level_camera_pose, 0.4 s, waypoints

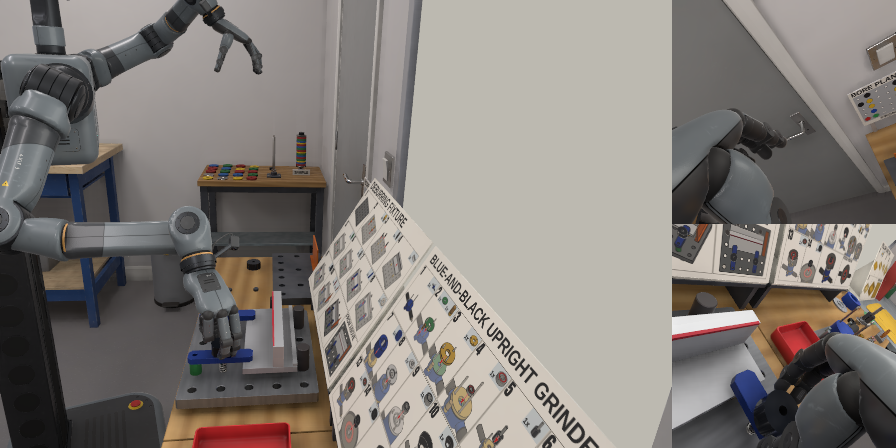R -191 499 758, -1 100 -3, 58 -2 -82, 44, tips 18 17 124, 26 77 125, 6 77 125, -13 40 64. L -281 28 1434, 0 100 0, -91 0 -42, 96, tips 17 13 122, 29 -106 123, 6 -107 125, -18 -107 121. Base. Camera 1412, 1 32 95, 100 -4 0
R452625439499600497558498418044t500500500i500500500m500500500r500500500 L430507608500600500409500458096t500500500i500500500m500500500r500500500 B500500500

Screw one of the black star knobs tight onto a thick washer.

R452625440500600497565498424042t500501500i500499500r500500502
